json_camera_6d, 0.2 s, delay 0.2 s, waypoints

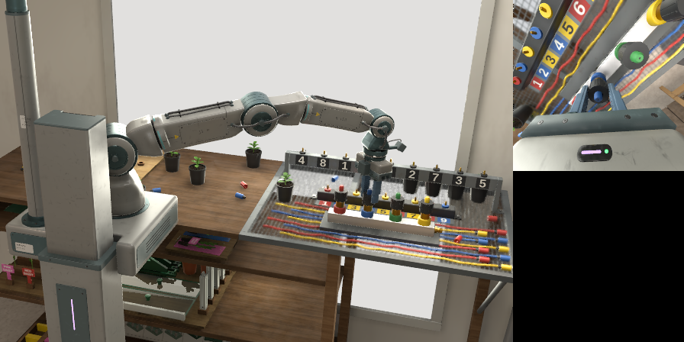R 330 72 1983, -4 92 40, 49 37 -79, 36. Base. Camera 962, 3 -92 -40
{"arm": {"position": [0.330, 0.072, 1.983], "rotation": [0.868, -0.161, 0.470, 0.495, 0.365, -0.789], "gripper": 0.036}, "base": [0.000, 0.000, 0.000]}

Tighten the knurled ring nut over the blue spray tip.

{"arm": {"position": [0.331, 0.072, 1.984], "rotation": [0.998, 0.010, 0.065, 0.056, 0.390, -0.919], "gripper": 0.026}, "base": [0.000, 0.000, 0.000]}
